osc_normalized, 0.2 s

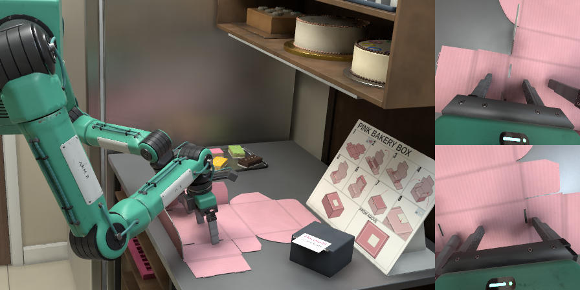R 509 0 17, 21 3 -98, 13 -99 0, 110. L 476 160 18, 44 5 -89, 13 -99 0, 69. Base. Camera 175 -1440 794, 22 91 -34, 97 -22 5

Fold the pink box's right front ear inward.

[-0.049, -0.083, 0.258, -0.005, 0.000, -0.006, -0.32, 0.019, 0.004, -0.008, 0.000, 0.000, 0.000, -0.26, 0.000, 0.000, 0.000]
